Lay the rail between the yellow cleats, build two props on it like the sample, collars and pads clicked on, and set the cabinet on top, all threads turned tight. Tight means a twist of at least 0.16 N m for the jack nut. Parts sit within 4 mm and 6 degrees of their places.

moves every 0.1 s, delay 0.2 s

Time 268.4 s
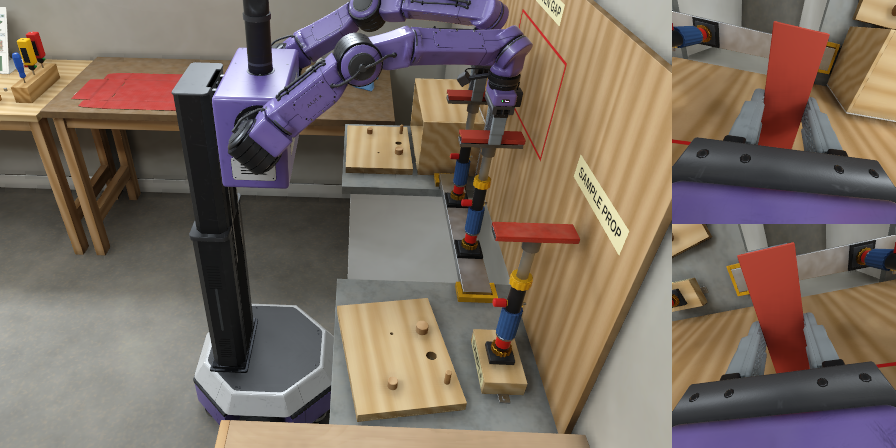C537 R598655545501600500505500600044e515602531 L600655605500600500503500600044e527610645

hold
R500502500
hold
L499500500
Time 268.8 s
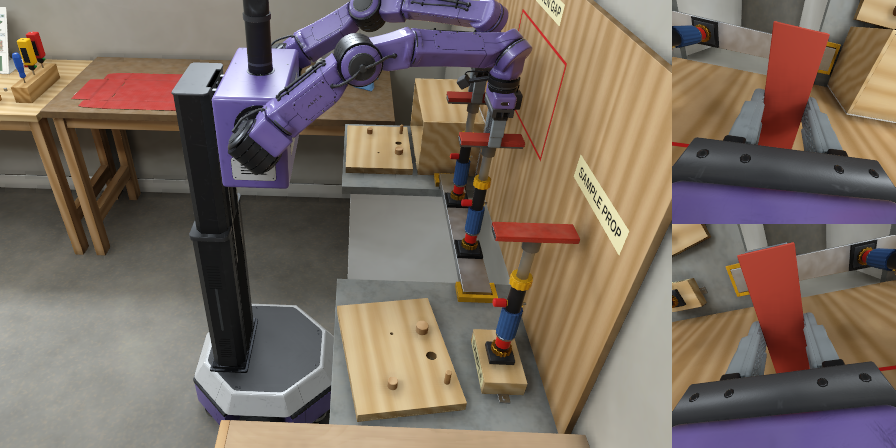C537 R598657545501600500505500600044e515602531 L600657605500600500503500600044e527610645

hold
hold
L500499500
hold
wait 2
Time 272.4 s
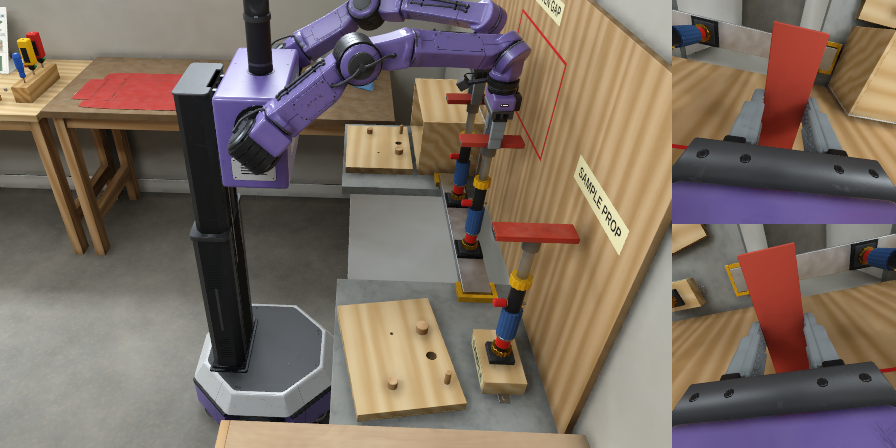C537 R598658545502600500505500600044e514602531 L600658605501600499503501600044e526609646

R500501500500500500515 L500501500500500500515
hold
hold
hold
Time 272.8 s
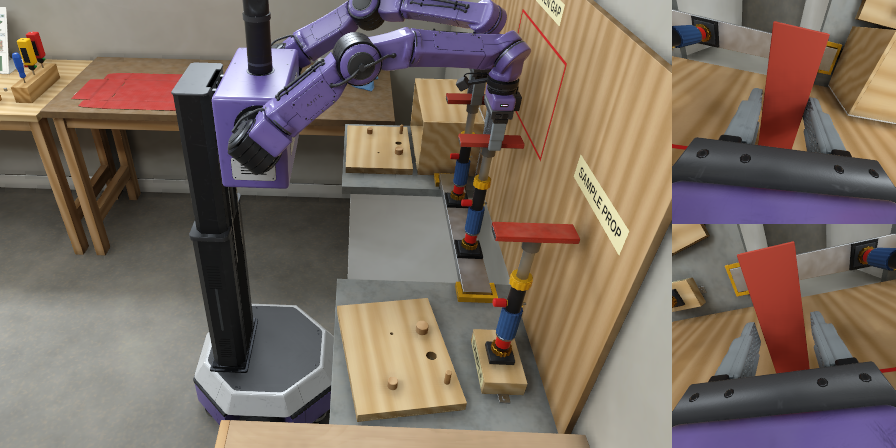C537 R598658545502600500505500600059e514602531 L600658605501600499503501600059e526609646

R499499500 L499499500
R499497500 L499494499500501500500
R498493499 L498486498499502498500
R496482495 L496472494498505494500
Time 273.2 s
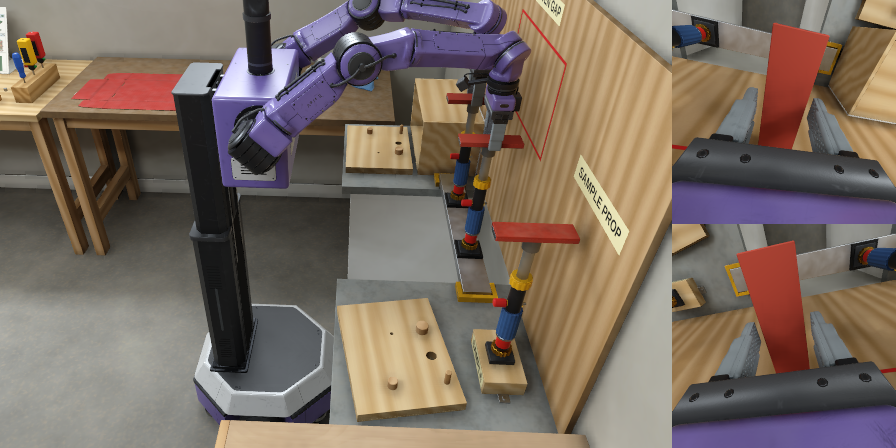C537 R598658545502600500505500600059e514602531 L600657605501600499503501600059e526609646

R492473488500499501500 L493459490497508489500
R482471474500497503500 L490448487496510484500
R472476461499494506500 L489443485495512481500e475473521
R464487449499492509500 L488442484494512480500
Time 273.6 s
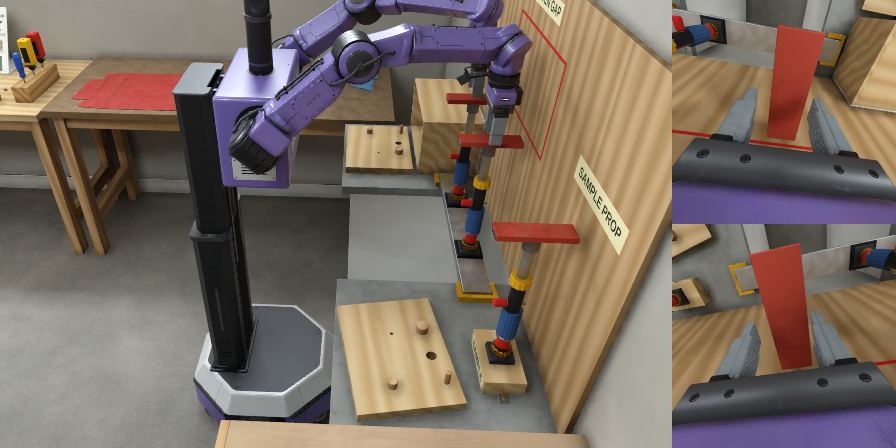C537 R597652543501600500504500600059e513600530 L599649603508600497509502600059e524605647

R460498444499490511500 L489443484494512480500
R458509443499488512500 L489445486493512480500
R457516443498487513500 L489447487493511479500
R456519444498488513500 L487450490491510479500e475488529
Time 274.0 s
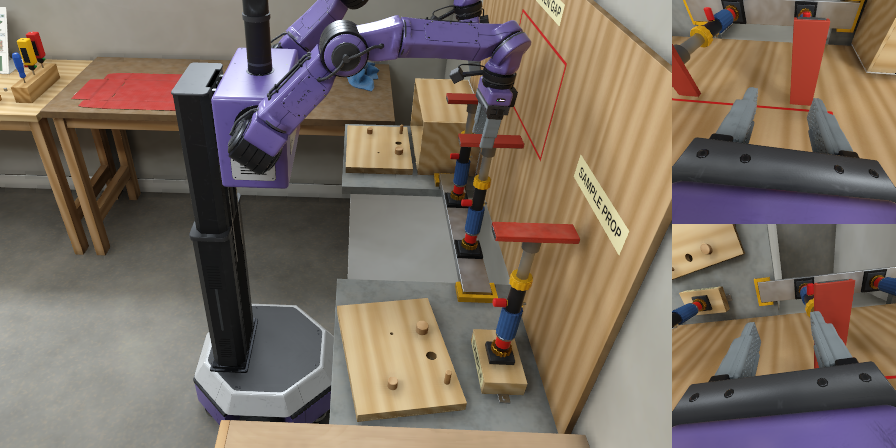C537 R586648527492600499496501600059e507594523 L595630598528595488523505597059e516597653

R456519445498489511500 L486453493491509479500e476492532
R459514449499492509500 L486457497489508480500
R465509456499495506500 L486462501488507480500
R475504467 L486468506487505480500
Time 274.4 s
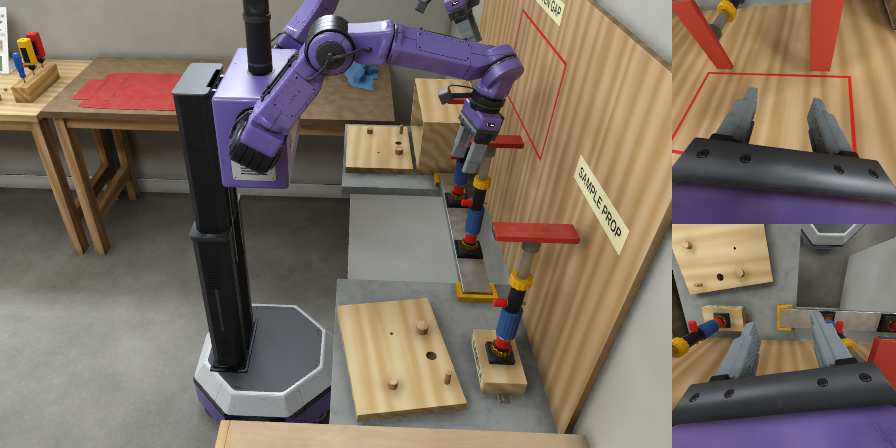C537 R570654507479598495481501598059e499588512 L591613595549583474536508593059e506592665

R484502479 L485475511485503481500
R492500490 L485485517484501482500
L485494523482499484497e476526554
R499499499500499500500 L486505529481496486500e479536556
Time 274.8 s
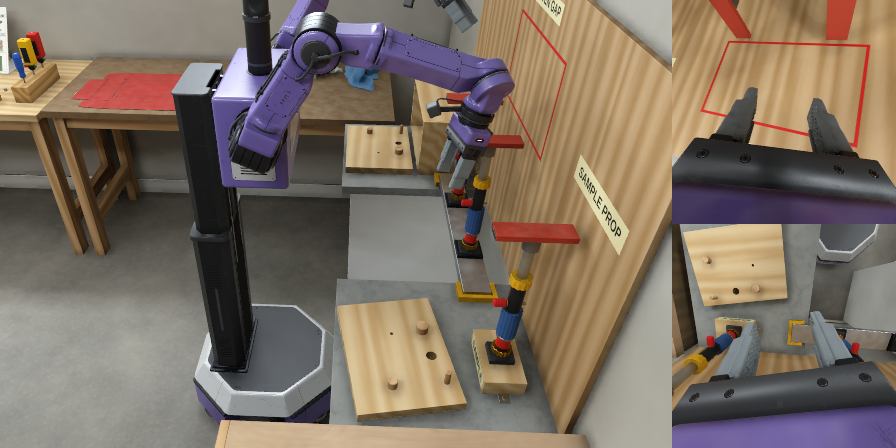C537 R563655498476597495479501598059e494586508 L586604597564565460542514590059e497594679

R500500500 L486515534480494489500e481547557
L487525538479493491500e483557555
L488532541479492493500e481564551
L489539544478490495500e477568546
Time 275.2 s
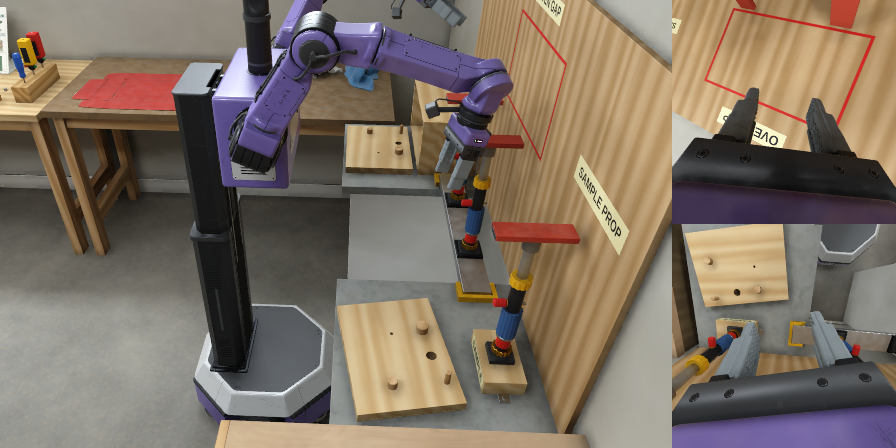C537 R563655498476597494479500598059e494586507 L582607608575545451540527587056e491607697

L490544546478489497497
L491548547479489499500
L491550547480489500500
L492551547480489501500
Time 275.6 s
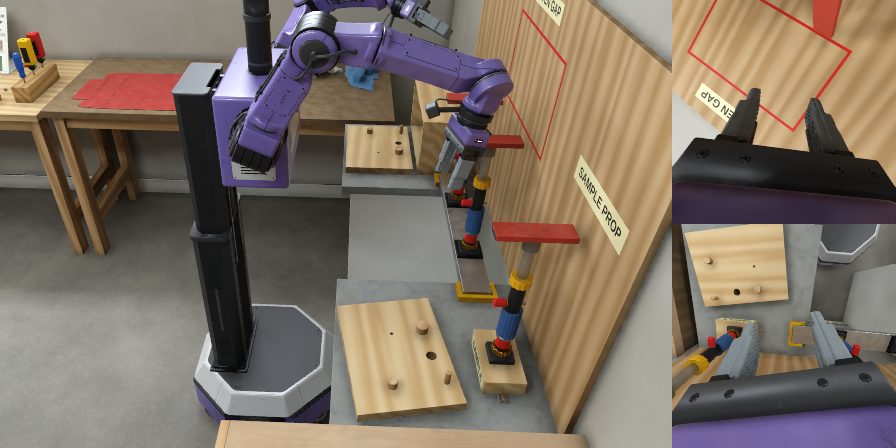C537 R563655498476597494479500598059e494585507 L579620622582530451532547582053e483629711

L492551547480489501500
L492551547480489501500
L492551548480488501497
L492551548480488501500
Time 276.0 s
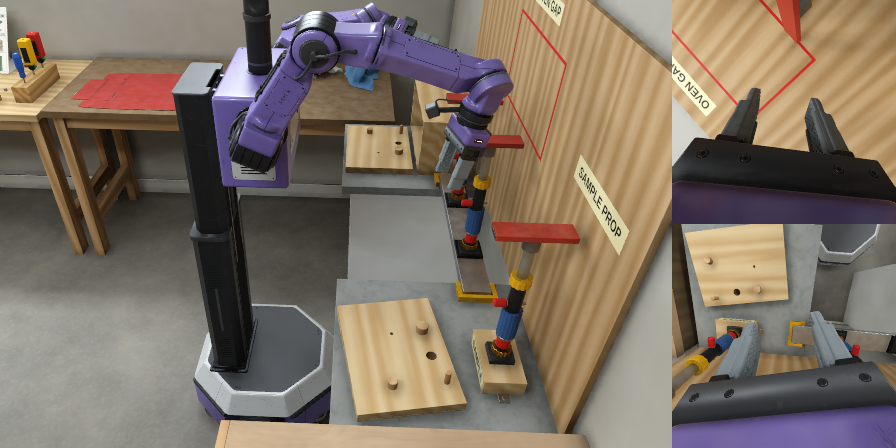C537 R563655498476597494479500598059e494585507 L577635636587521455524563574053e474648715

L492552549480488501500
L492552548480489500500
L492552549480488500500
L492552549480488501500
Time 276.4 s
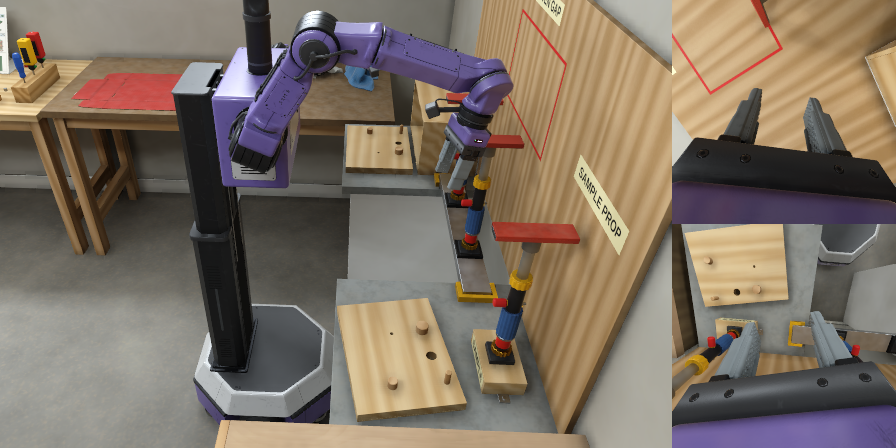C537 R563655498476597494479500598059e494585507 L574653653592512463513580559050e453674710

L492552550480488501497
L492553550480489501500
L492553550480489501497
L492553550479488501500
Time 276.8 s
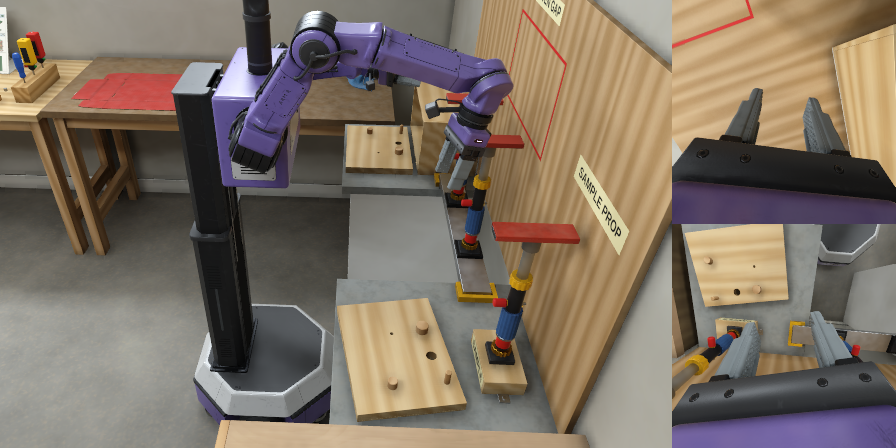C537 R563655498476597494479500598059e494585507 L572668667596506472507590543047e441682703

L491553550479488501500
L491553550480488500500e489483504
L493552549481489500500e498482509
L499547545483490500500e505493507
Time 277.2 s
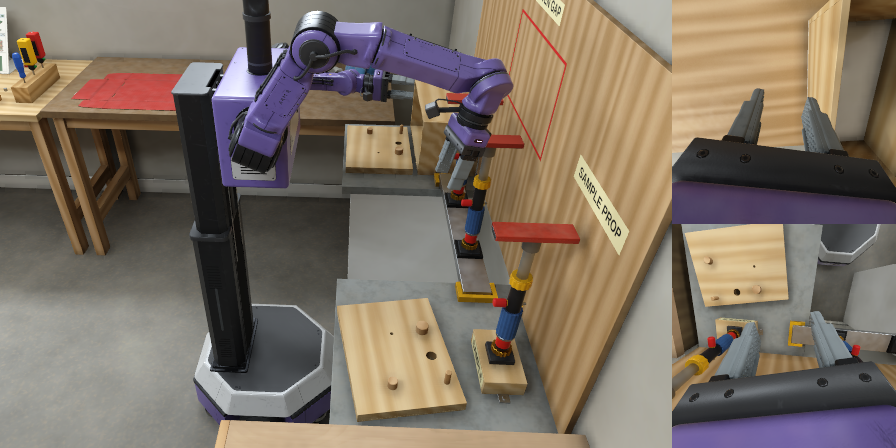C537 R563655498476597494479500598059e494585507 L569685683599502484502598521046e432681699

L505539537485491501500e511502505
L509525524490494501500e513508503
L511513512
hold
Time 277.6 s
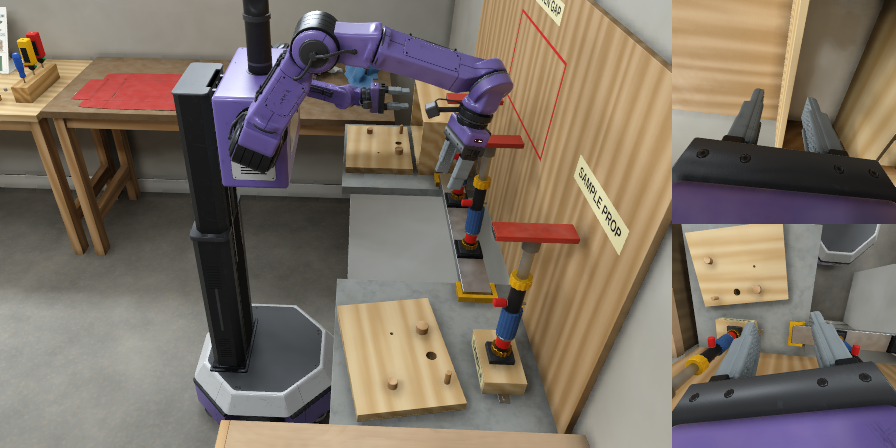C537 R563655499476597494479501598059e494585507 L569699697600500494500600503046e433677702

hold
hold
hold
L504499500
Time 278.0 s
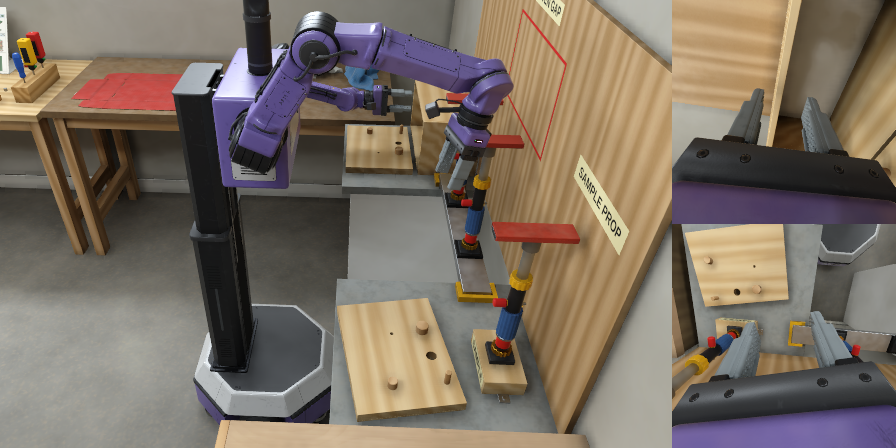C537 R563655498476597494479500598059e494586507 L572701699600500496500600500046e436679702

L510498501
L522498501
L534498500
L546498500
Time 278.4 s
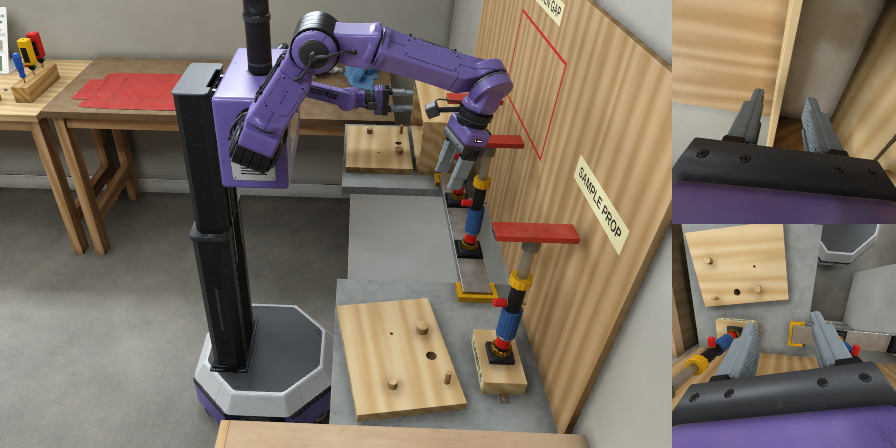C537 R563655498476597494479501598059e494586508 L573701699600500496500600500046e437680702

L551499499
L547499498500500500500
L539499498
L527499498
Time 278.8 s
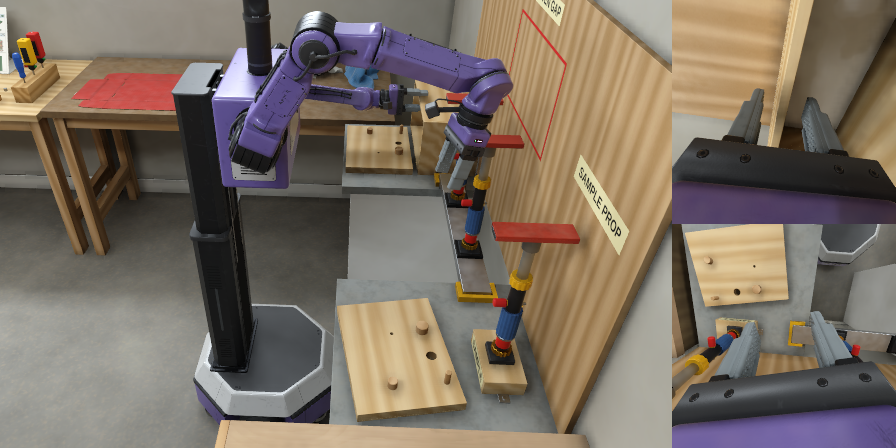C537 R563655498476597494479501598059e494586508 L589701699600500496500600500046e451691700

L517500499
hold
hold
L501499500
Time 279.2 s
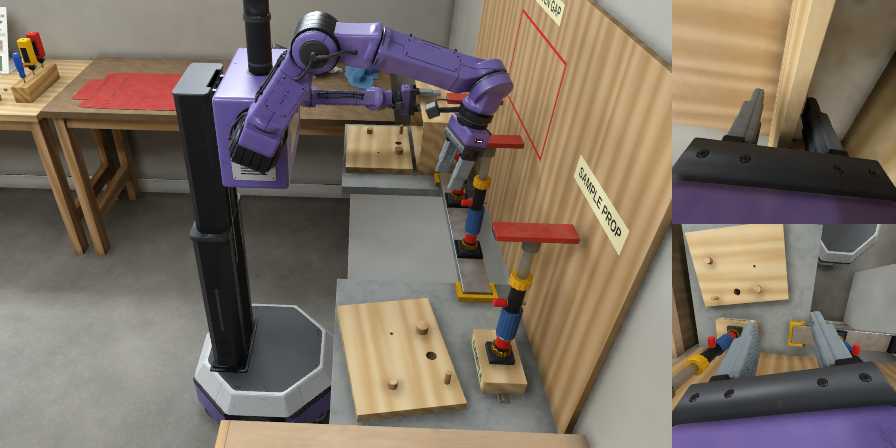C537 R563655498476597494479501598059e494586508 L596701698600500496500600500046e457695698

L500499500500500500460
L500499500500500500460
L500500500500500500460
hold
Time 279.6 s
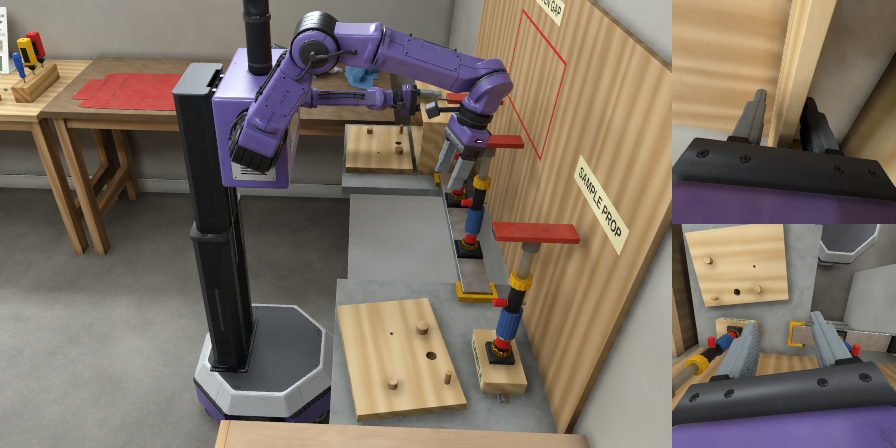C537 R563655498476597494479501598059e494586508 L597700698600500496500600500013e458696697

hold
hold
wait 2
L500499500e499502498
L500495500e499504496
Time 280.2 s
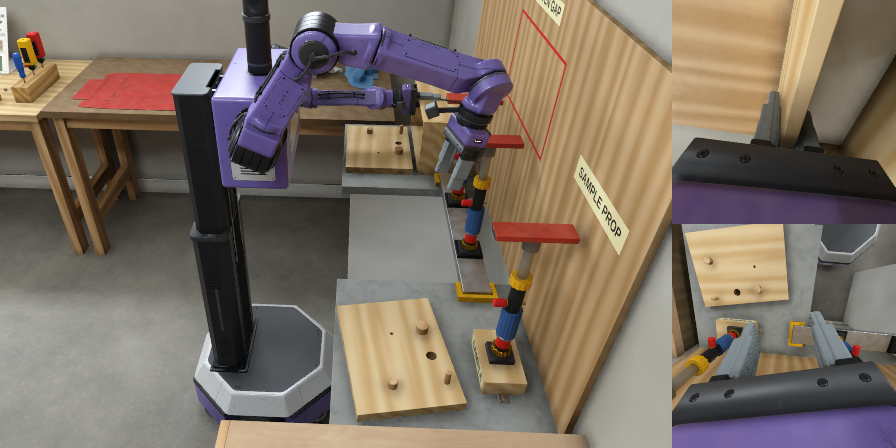C537 R563655498476597494479500598059e494586507 L597700698600500496500600500014e458696697

L499487500500500499500e498507493
L498478500e499508492
L495465499500500498500e498507492
L493454497e498503496
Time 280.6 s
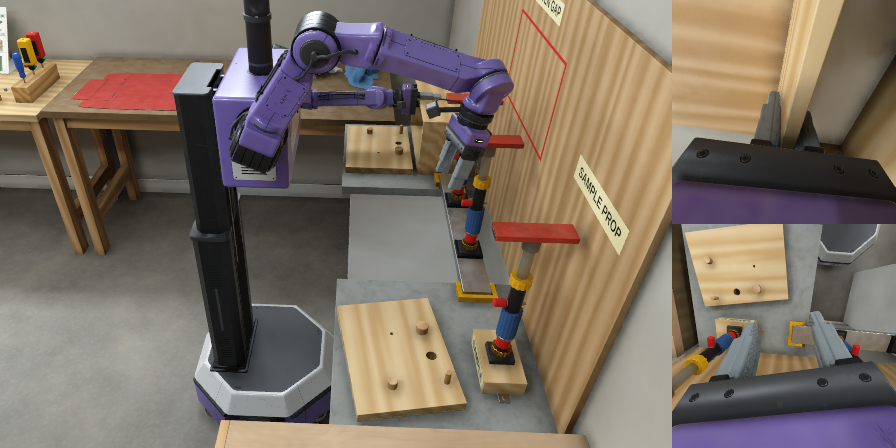C537 R564655499476597494479501598059e494586507 L597700698600501496499600500014e458697696

L491443494e498498501
L491434490500500492500e498492508
L491430486e501489511
L493425481e505486515
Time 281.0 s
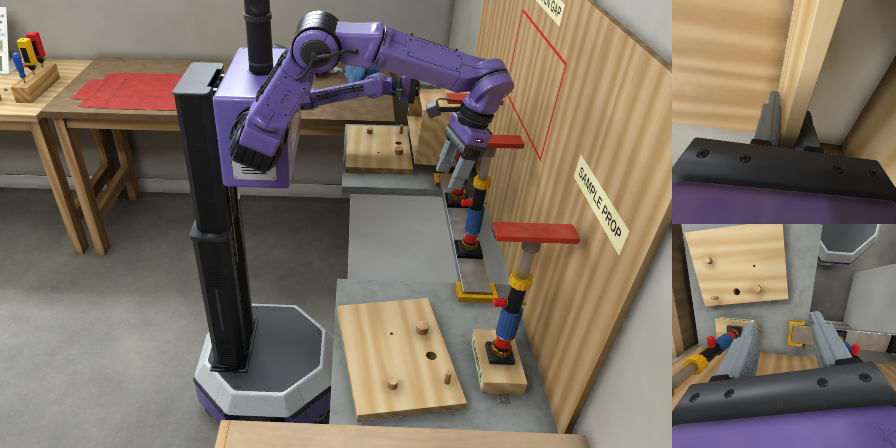C537 R564655499476597494479501598059e494586508 L594686698600504497496600500014e457700693

L495422476e510480520
L497420473e513472526
L497420472e515462530
L497422472e514453533
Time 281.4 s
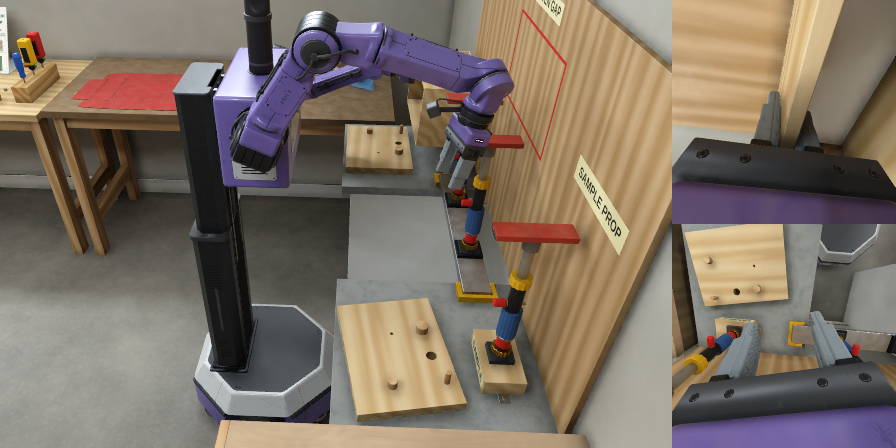C537 R564655499476597494479501598059e494586508 L593668694600503498497600499014e459697697

L497423473e514445533
L497424473501501495500e515438530
L496424473e514434525
L496424473e514433519
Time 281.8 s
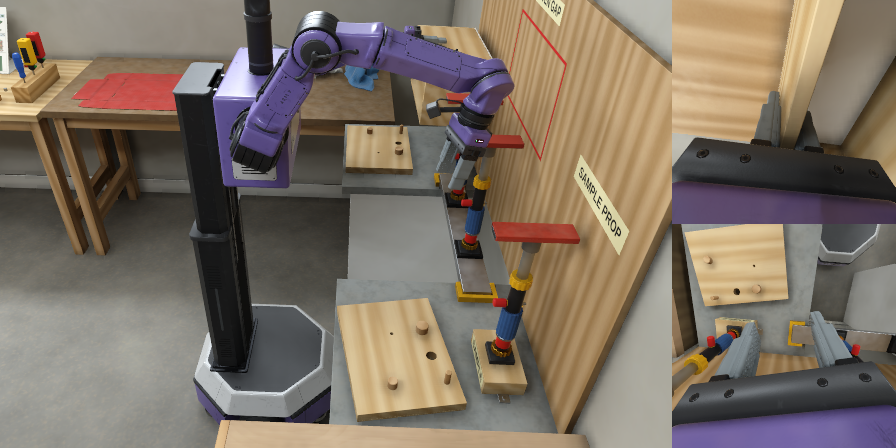C537 R564655499476597494479501598059e494586508 L593644686600502497498600499014e464682708

L496424472e516435512
L497424472e519441507
L497424470
L496427466
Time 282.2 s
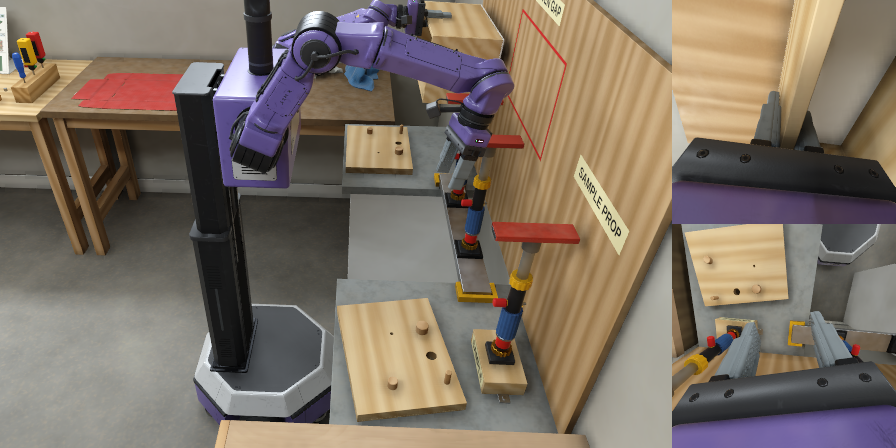C537 R564655499476597494479501598059e494586508 L592620676600503497497600500014e471654715

L495434457e523452494
L495445450e524456491
L496463452e521465490
L497477459e514476493
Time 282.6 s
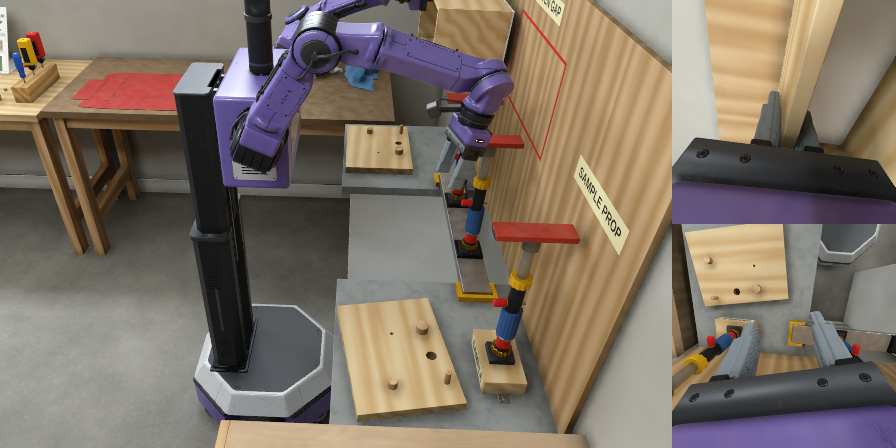C537 R564655499476597494479501598059e494586508 L592602667600502498498600500014e476640714

L497488469
L497493475
L496494475e515496495
L496493474501501496500e524508495
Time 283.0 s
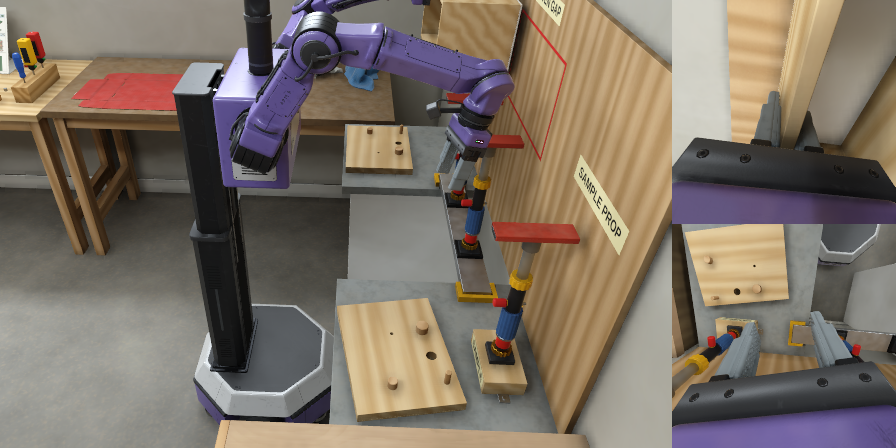C537 R564655498476597494479501598059e494586508 L591596654600501497499600500014e483630711

L497494473501502495500e532520494
L497495473e538527491
L497495475499501495500e540529488
L496495477e539529486
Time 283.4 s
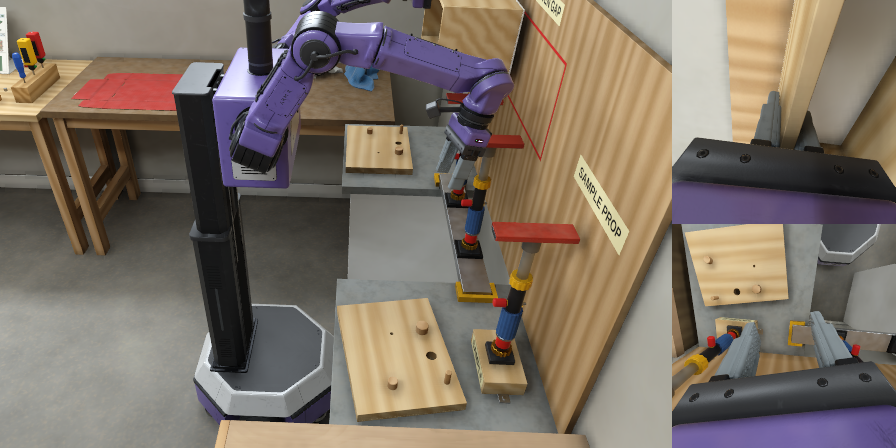C537 R564655499476597494479501598059e494586508 L591596645600501496499600501014e490630709

L496494477e537528484
L495493472e542529476
L495495457e557536459
L496497443e567544439
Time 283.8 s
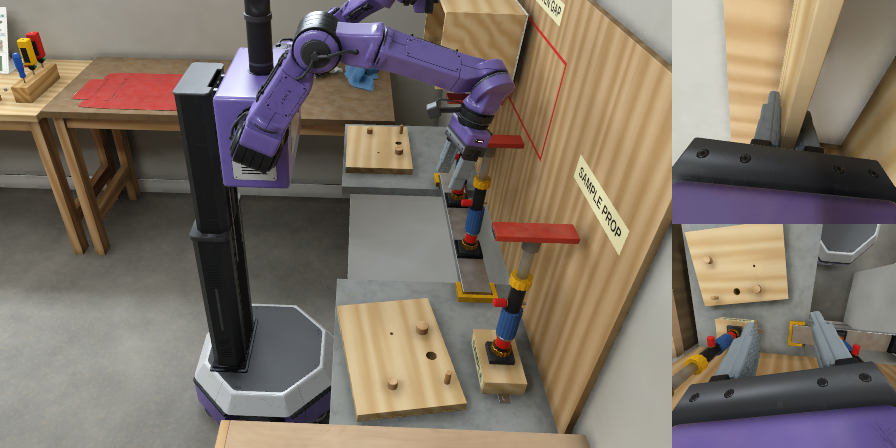C537 R564655499476597494479501598059e494586507 L591597638600501496499600501014e502638705

L496499431e568544422
L497499426e558540414
L495499425e544531415
L494499425e532523417
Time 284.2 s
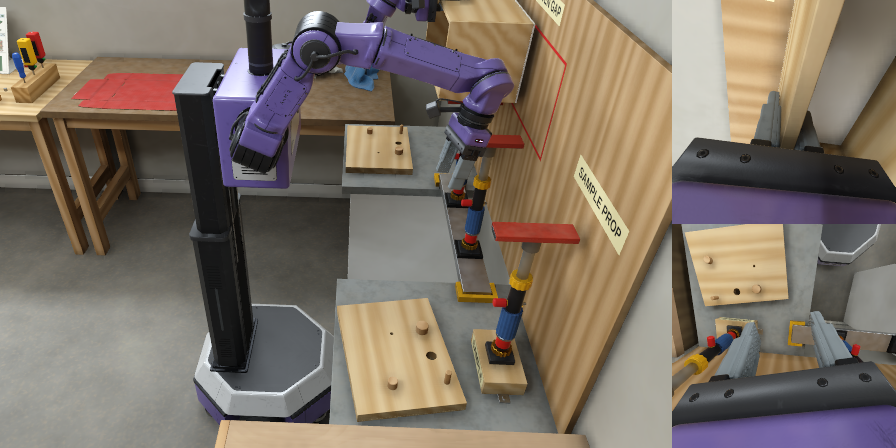C537 R564655499476597494478501598059e494586508 L591598618600501498499600501014e527653681

L493501427e521517422
L494502431e514510430
L497502440e507506445
L499503451e503503459
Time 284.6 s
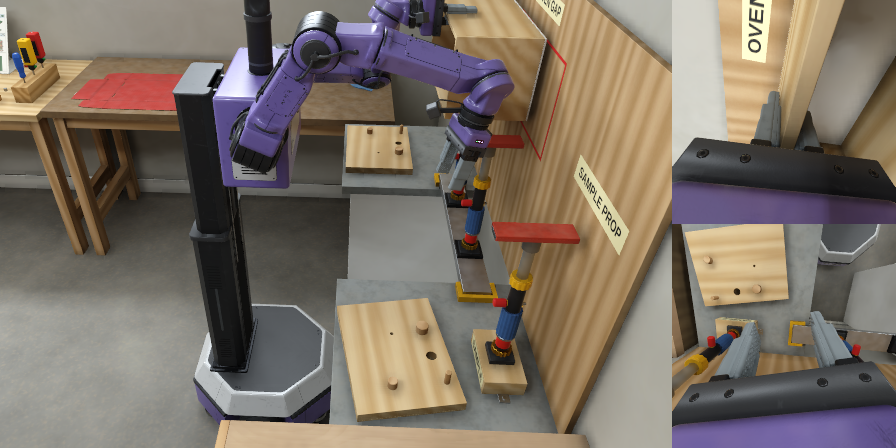C537 R564655498476597494479501598059e494585508 L590599595600500497500600500014e536660654

L500502460e501500470
L500503468e500500476
L500501475
L499499482
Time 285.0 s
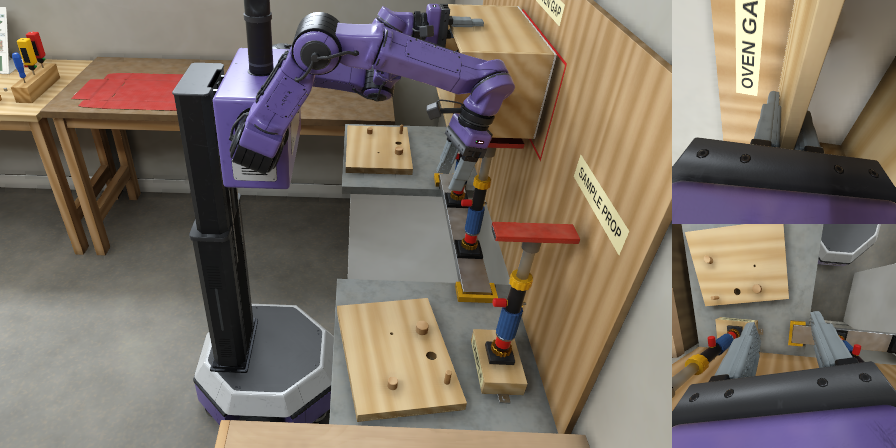C537 R564655498476597494479500598059e494586508 L591602581600500497500600500014e537661643

hold
hold
hold
hold
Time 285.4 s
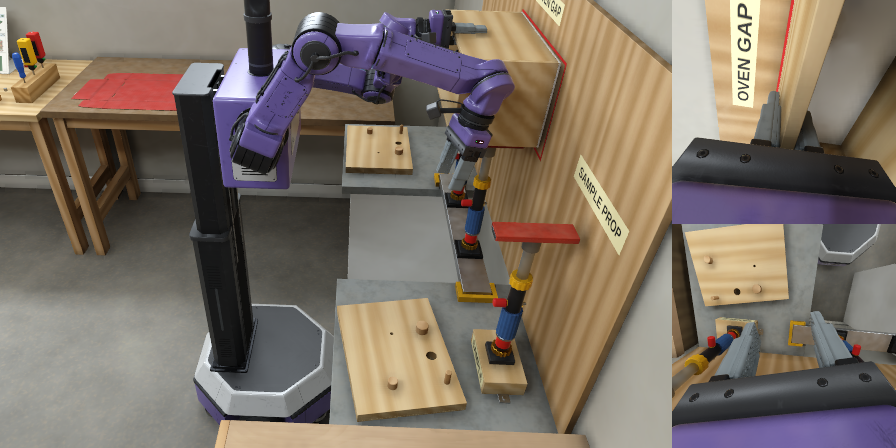C537 R564655498476597494479500598059e494586508 L592603575600500496500600500014e536661638

hold
L498495500499500496500
L497495500
L495494500
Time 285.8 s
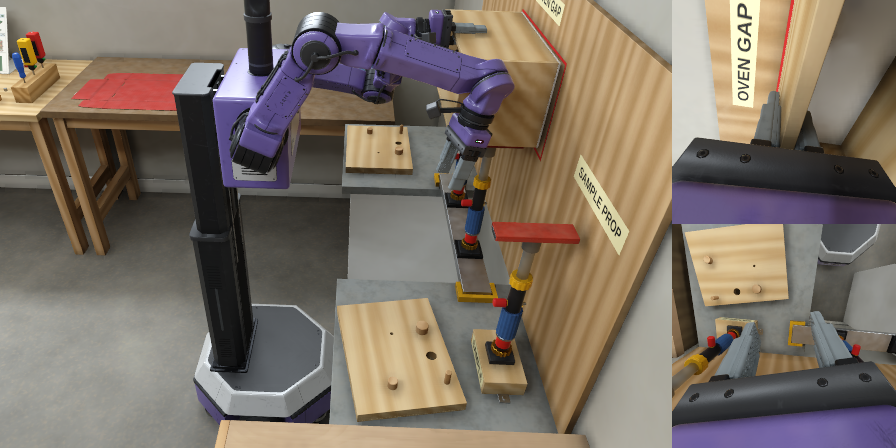C537 R564655498476597494479500598059e494586508 L592603575600500496500600500014e536661638

hold
L495494500500500496500
hold
hold
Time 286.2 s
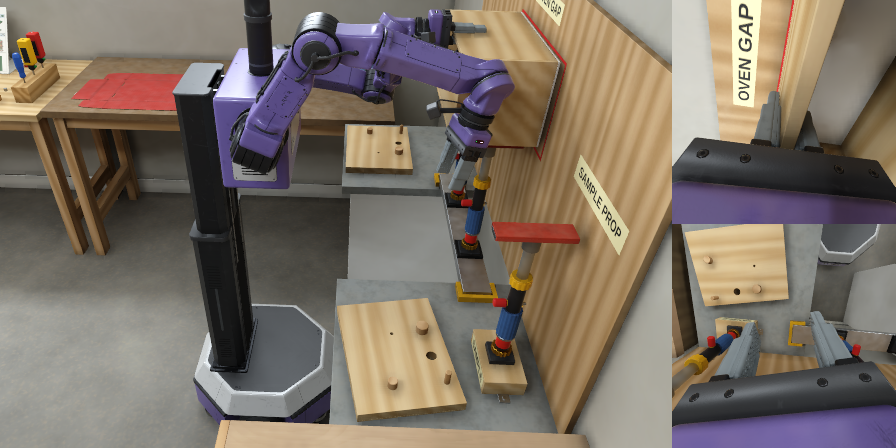C537 R564655498476597494479500598059e494586507 L591603575600500496500600500014e536661637

hold
L498496501
L498498501
L499500501500499497500
L500502501
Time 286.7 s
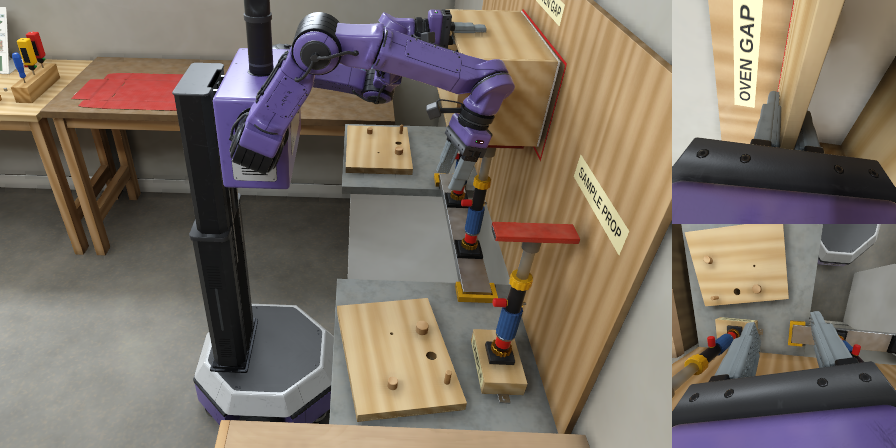C537 R564655498476597494479500598059e494586507 L591602575600499496501600500014e536661638

L500503500500499498500e498506496
L500502500e498506496
L499501500e498506497
L498500500e499503500
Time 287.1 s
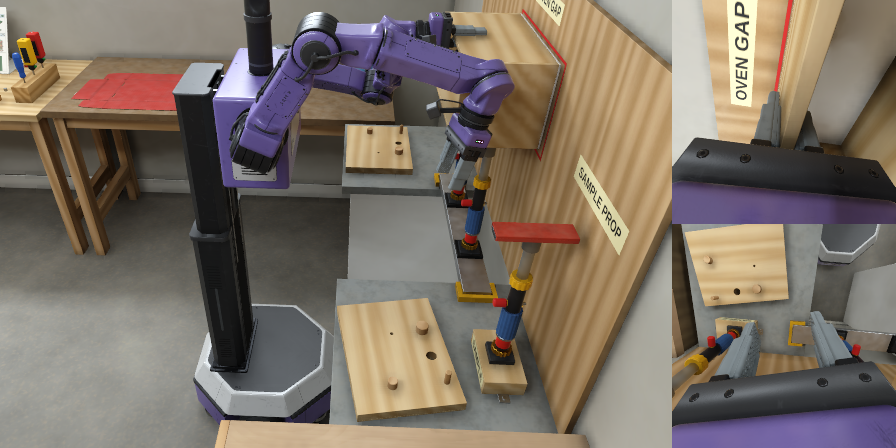C537 R564655498476597494479500598059e494586508 L592604575600500497500600500014e536662638

L497499500e500500502
L497499501e500500502
L497500501500500497500e500500503
L497500501e500500503
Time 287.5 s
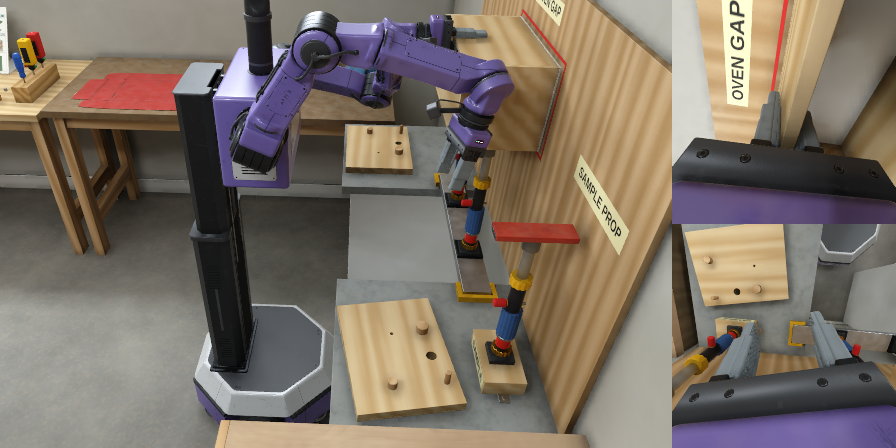C537 R564655498476597494479500598059e494585507 L592606575600500497500600500014e536665636

L497501500e500501503
L498503500e500501503
L499497500500500497500
hold
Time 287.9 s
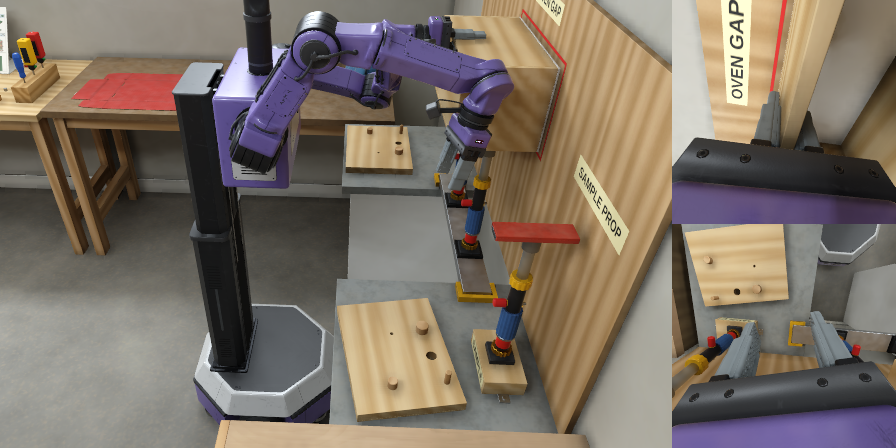C537 R563655498476597494479500598059e494586507 L591606575600499497501600500014e535665637

hold
L500497500
hold
hold
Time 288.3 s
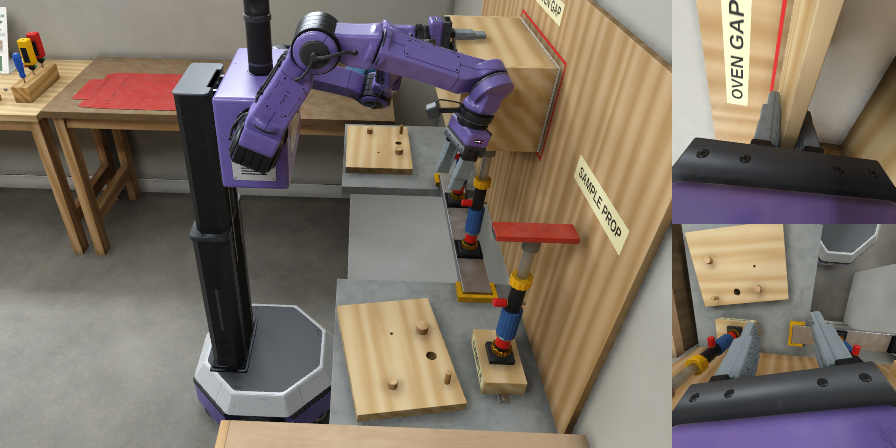C537 R564655498476597494479500598059e494586507 L592606575600499497501600500014e535665637

hold
hold
hold
hold
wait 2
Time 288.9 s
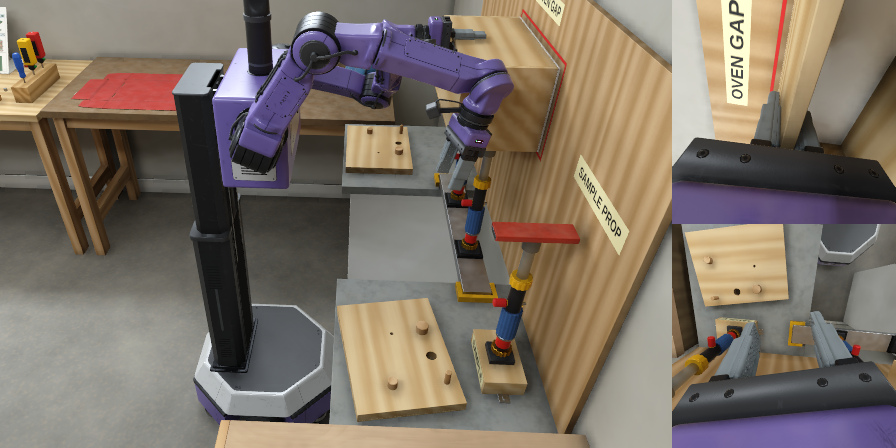C537 R564655498476597494479500598059e494586507 L592606575600499497501600500014e535665637

L499500500500500500531
hold
hold
hold
L499501500
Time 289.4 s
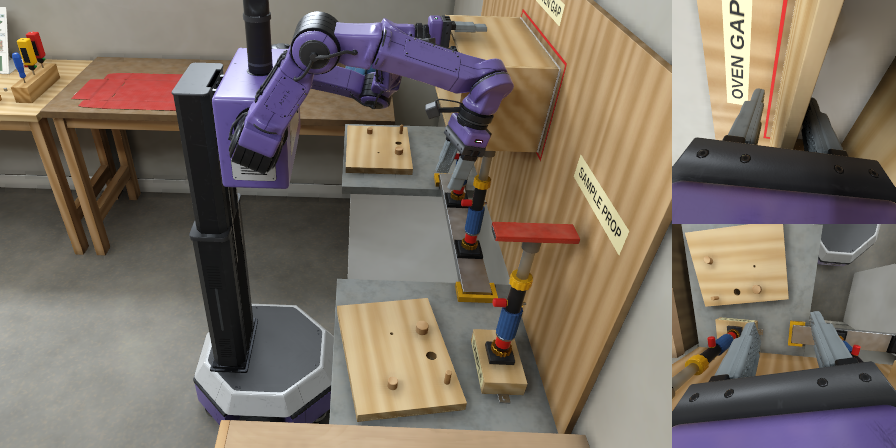C537 R563655498476597494479501598059e494586507 L591606575600500497500600500045e535665637

L493500500500500501500
L483499501
L467499501
L452499501e492517477
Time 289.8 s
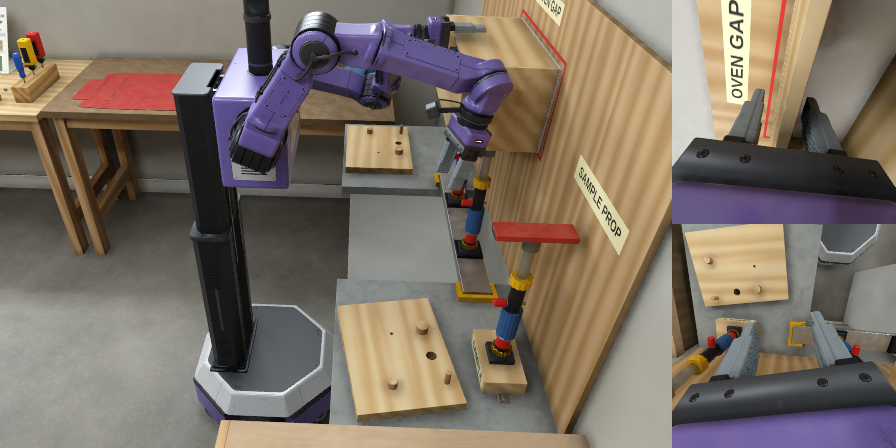C537 R563655498476597494479500598059e494586507 L590606575600500497500600500045e535666636

L441499501e488521467
L437499501e484523460
L436499502
L440499502
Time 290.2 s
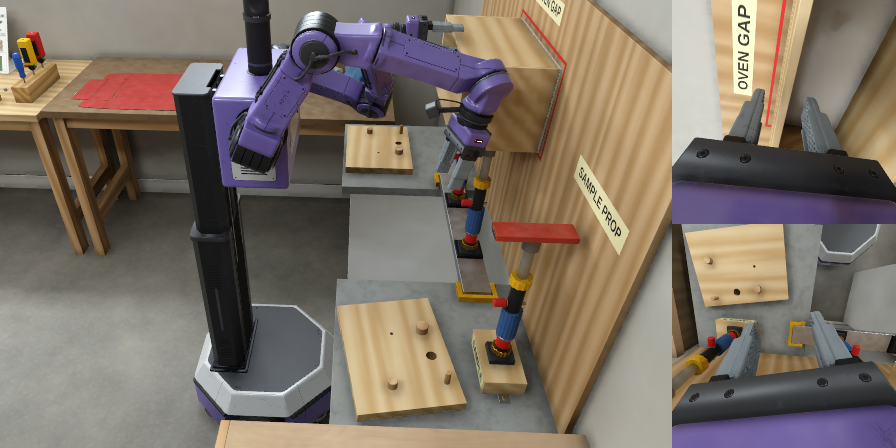C537 R563655498476597494479500598059e494586507 L573606576600500496500600500045e532672628

L451500502
L465500502
L480500501
hold
